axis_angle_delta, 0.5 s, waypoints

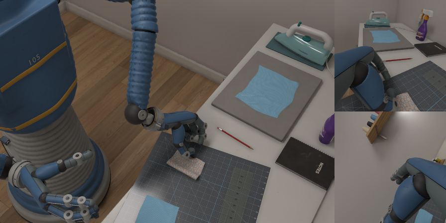R 673 -277 1116, 69 71 13, 71 -70 7, 154, tips 26 -17 196, 37 167 199, 7 168 200, -22 168 194. L 808 154 891, 56 -2 -83, -4 -100 0, 16, tips 30 -46 176, 32 -105 178, 11 -70 120, -19 -65 107. Camera 1194 -635 2128, -36 54 -76, 82 57 2

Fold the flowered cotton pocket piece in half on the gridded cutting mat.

right position: -0.1 0.0 0.0; rotation: -0.75 -0.50 -0.43 0.1
left position: -9.6 3.4 12.2; rotation: -0.03 -0.99 0.10 5.9; gripper: 1.5; thumb: 0.0 0.0 0.0; index: 0.0 0.0 0.0; middle: 0.0 -0.1 0.0; ring: 0.0 0.0 0.0
